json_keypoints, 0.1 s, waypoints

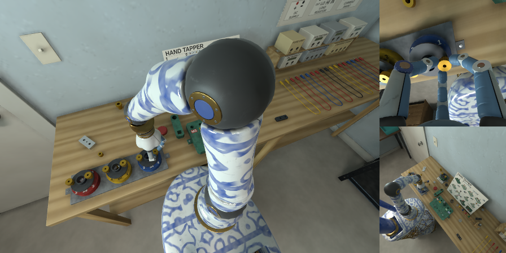R 333 150 82, 1 0 -100, -71 -70 -1, 23, tips 0 -17 145, 20 10 147, -17 9 145. Base. Head -22 55. Camera 7 124 675, 53 -21 -82, -37 -93 0
{"arm": {"points": [331.7, 150.3, 201.6, 348.3, 165.4, 81.8, 317.8, 135.5, 81.5], "thumb": [0.0, -16.8, 144.9], "index": [19.6, 10.2, 146.5], "middle": [-16.9, 9.1, 145.4]}, "base": [0.0, 0.0, 0.000], "head": [-0.382, 0.959]}

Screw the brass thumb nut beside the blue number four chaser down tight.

{"arm": {"points": [331.7, 149.9, 201.1, 346.1, 169.4, 81.3, 319.7, 131.2, 80.9], "thumb": [0.0, -19.3, 144.3], "index": [21.6, 11.7, 146.0], "middle": [-18.9, 10.6, 144.8]}, "base": [0.0, -0.4, 0.000], "head": [-0.379, 0.960]}
